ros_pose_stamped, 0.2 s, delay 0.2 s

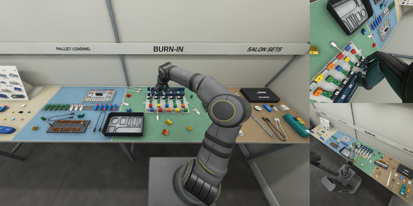R 542 100 229, 29 -51 -81, 26 86 -44, 3, tips 14 26 90, 16 47 92, 6 38 53. Base. Head 0 48. Camera 18 159 699, 67 0 -74, 0 -100 0
pose: {position: {x: 0.5421, y: 0.0999, z: 0.2285}, orientation: {x: 0.092, y: 0.947, z: -0.250, w: 0.180}}
gripper: {position: 0.0034}
thumb: {thumb_x: 0.0135, thumb_y: 0.0265, thumb_z: 0.0905}
index: {index_x: 0.0164, index_y: 0.0473, index_z: 0.0920}
middle: {middle_x: 0.0055, middle_y: 0.0377, middle_z: 0.0527}
base: {forward: 0.0000, left: 0.0000, turn_left: 0.000}
head: {pan: 0.000, tilt: 0.839}

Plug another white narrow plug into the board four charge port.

pose: {position: {x: 0.6236, y: 0.1121, z: 0.1720}, orientation: {x: 0.042, y: 0.958, z: -0.103, w: 0.263}}
gripper: {position: 0.0000}
thumb: {thumb_x: 0.0157, thumb_y: 0.0418, thumb_z: 0.0825}
index: {index_x: 0.0181, index_y: 0.0328, index_z: 0.0815}
middle: {middle_x: 0.0056, middle_y: 0.0374, middle_z: 0.0529}
